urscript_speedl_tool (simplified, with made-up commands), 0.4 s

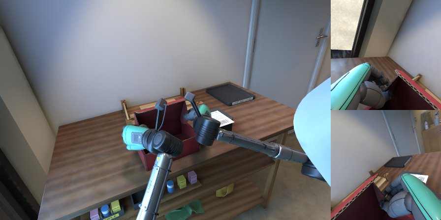R 49 361 611, -56 46 69, 74 -10 67, 2, tips 15 38 124, 21 58 126, 4 53 125, -12 58 121, -27 51 109. L -133 360 539, -4 46 89, 99 10 0, 2, tips 16 -38 124, 22 -57 126, 4 -52 124, -12 -54 121, -27 -51 109. Base. Camera 507, -5 48 88, 100 10 0

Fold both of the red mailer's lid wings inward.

right: speedl(in_tool([-0.059, -0.002, -0.006, -0.11, 0.29, -0.04]), a=5)
right: rq_move(255)
right: set_thumb([0.000, 0.000, 0.000])
right: set_index([0.000, 0.000, 0.000])
right: set_middle([0.000, 0.000, 0.000])
right: set_ring([0.000, 0.000, 0.000])
right: set_little([0.000, 0.000, 0.000])
left: speedl(in_tool([-0.062, 0.005, -0.008, 0.11, 0.29, 0.05]), a=5)
left: rq_move(254)
left: set_thumb([0.000, 0.000, 0.000])
left: set_index([0.000, 0.000, 0.000])
left: set_middle([0.000, 0.000, 0.000])
left: set_ring([0.000, 0.000, 0.000])
left: set_little([0.000, 0.000, 0.000])
set_base([0.000, 0.000, 0.000])
